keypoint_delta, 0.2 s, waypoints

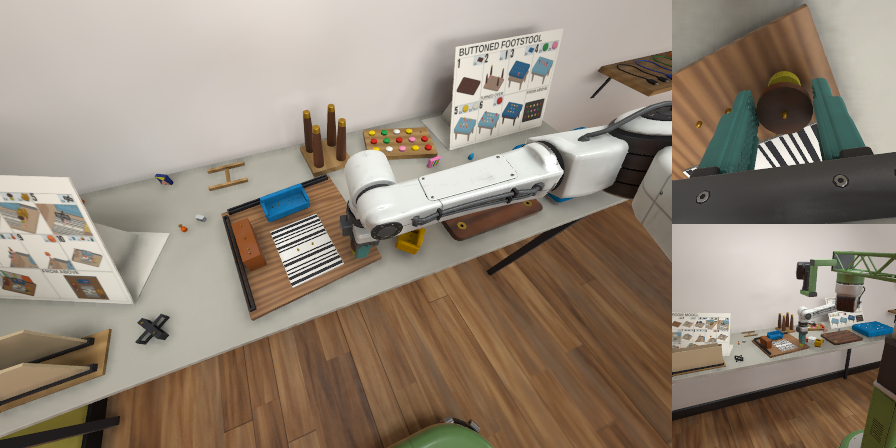R 55 503 264, 0 100 0, 20 0 -98, 44. Base. Head -20 57. Camera 559, 0 84 54, 100 0 0

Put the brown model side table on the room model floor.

R501500499497500507499501497 B500499500 E501500
